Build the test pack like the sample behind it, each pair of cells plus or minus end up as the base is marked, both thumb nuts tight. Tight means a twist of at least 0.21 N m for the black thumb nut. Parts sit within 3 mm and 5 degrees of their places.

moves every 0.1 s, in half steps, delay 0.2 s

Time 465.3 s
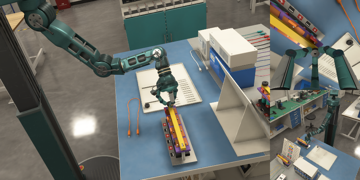C534 R509690487501600501492499600022t500481652i517510652m483510652e443635508

R503498500500588500500t500504498i494497497m506497497
R501498499501570501500t500499500i501500500m499500500
R500498500501542501500t500499500m499501500
Rt500498500i501501500m498501500
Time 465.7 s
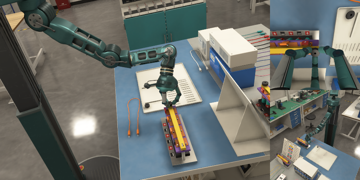C534 R509690487500600500555500583023t500481652i518510652m483510652e454623506

Rt500498500i501501500m498501500
Rt500497500i503502500m497502500
Rm498501500
Rt500498500m498501500
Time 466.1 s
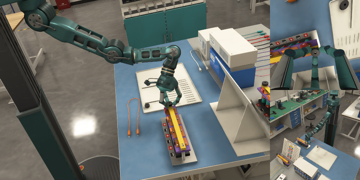C534 R509690487500600500565500576028t500478652i520511652m480511652e456621506

Rt500498500
R500494500500494500500
R501486501500488500500t500498500
R501476501500478500500i501500500
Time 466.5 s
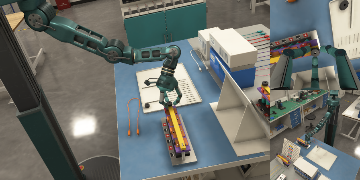C534 R509690487500600500565500576034t500475652i522513652m478513652e455622506

R504470504500470497500m499500500
R521466519498462487500
R537470539496454480500
R533486562495448479500
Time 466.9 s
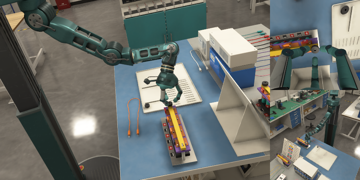C534 R510684487502600500550499586035t500474652i522513653m478513652e451627508

R514508574492444482500
R479530580492444488500
R447542579493450496500
R420554571496458504500
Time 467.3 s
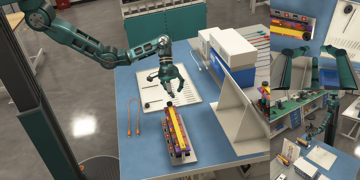C534 R516682498514599499519498598036t500474652i522513653m478513652e445633514

R405558560496466510500
R399558546498472514500
R401554535498478517500
R413546524499486516500
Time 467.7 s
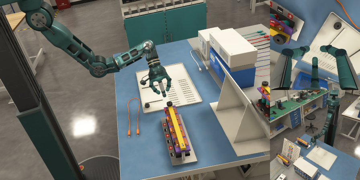C534 R498694514512599500484502599036t500474652i522513653m478513652e423648519

R431538516502490513500
R455532508502494510500
R475526504500496506500
R490514502
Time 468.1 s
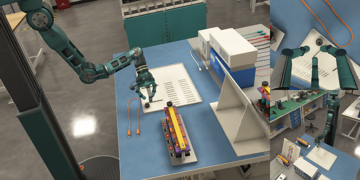C534 R481703519502600500474500597036t500474652i522513653m478513652e412652518

hold
hold
R500500500
hold
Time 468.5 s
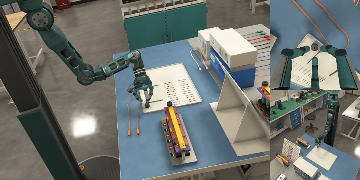C534 R479706519500600500473500596036t500474652i522513653m478513652e411653518

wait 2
R500510500
R501522499
R500528497
R501526499
R499528499
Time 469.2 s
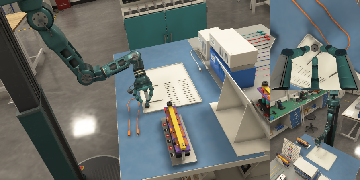C534 R479709519500600500473500596036t500474652i522513653m478513652e411653518

R500526500
R500516500
R500508500t500502500i498499500m502499500
Rt500504500i498499501m504498500
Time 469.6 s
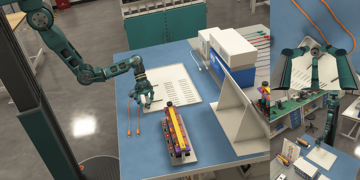C534 R479714519500600500473500596036t500474652i522513652m478513652e411652518

Ri498499501
Rt500504500i498499501m504498500
Rt500504500i498499501m504498500
Rt500504500i497499501m504498500
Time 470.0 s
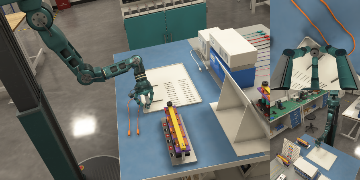C534 R479714519500600500473500596030t500477652i521512651m480511652e411652518

Rt500499500m499500500
Ri497498501
hold
Ri497498501
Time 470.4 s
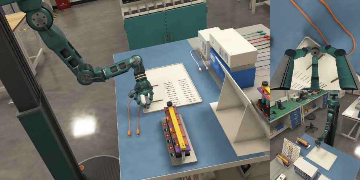C534 R479714519500600500473500596027t500478652i519511652m481511653e411652518

Ri497498501
Rt500502500i499500500m503498499
Rt500507497i494497496m510494495
Rt500512495i488493493m516491492
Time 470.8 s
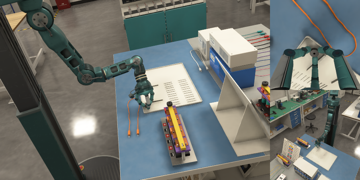C534 R479714519500600500473500596025t500478652i516509652m481511653e411652518

Ri489494494m514492493
Rt500508497i492495496m511494495
hold
hold
R500486500
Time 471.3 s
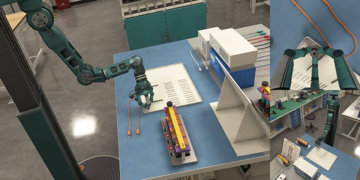C534 R479714519500600500473500596023t500479652i515509651m483510652e411653518

R501472501
R507458507501490499500
R518450513503480500500
R532450524503464500500
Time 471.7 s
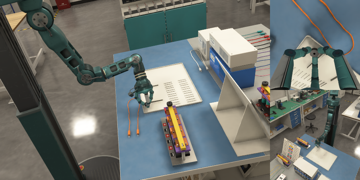C534 R479711519500600500473500596023t500479652i515509651m483510652e411653518

R546454533504452498500
R553456537503444497500
R556456537501444496500
R560454538500444494500t500510496i491494495m512493494
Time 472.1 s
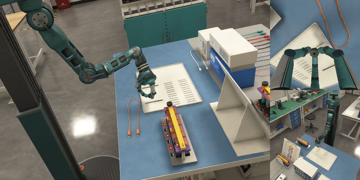C534 R488699526501600503442498582023t500479652i515509651m483510652e415651520

R560452538498444493500t500511495i489493494m514492493
R558450537498442493500t500512494i488492493m515491492
R556450537498444493500m515491492
R554450535500446494500m515491492
